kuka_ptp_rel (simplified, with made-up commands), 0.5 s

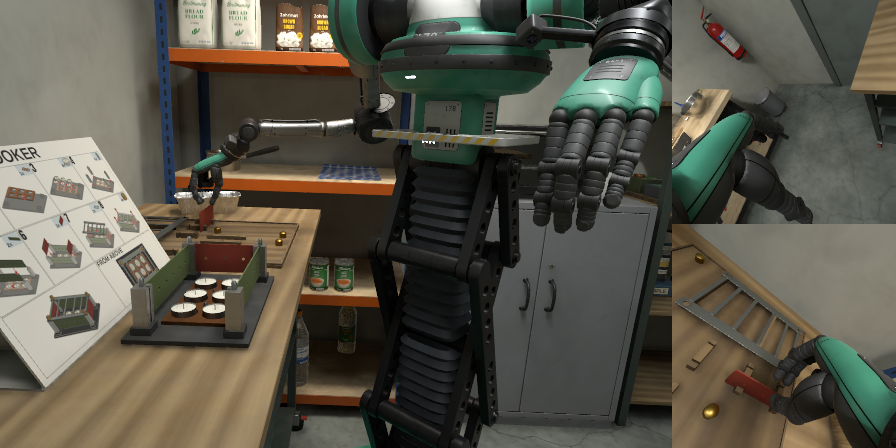R joints -42 12 52 110 28 -50 16, 155 -613 945, 3 -5 -100, 62 -79 6, 16, tips 15 31 124, 24 62 125, 6 63 125, -10 40 66, -22 40 59. L joints -13 48 15 130 42 -79 20, 392 337 1113, 0 1 -100, -100 1 0, 96, tips 15 12 123, 21 -106 124, 4 -106 125, -13 -107 122, -28 -104 102. Torso joints 461. Base. Camera 852 445 1191, -74 -63 -24, -66 75 3

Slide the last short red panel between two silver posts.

R: PTP_REL {A1 1.03, A2 -0.12, A3 -1.64, A4 -3.75, A5 0.17, A6 3.45, A7 -1.37}
R: GRIP(15.5)
R: SET_index({index_x 0.0, index_y -1.0, index_z 0.0})
R: SET_middle({middle_x 0.0, middle_y -1.0, middle_z 0.0})
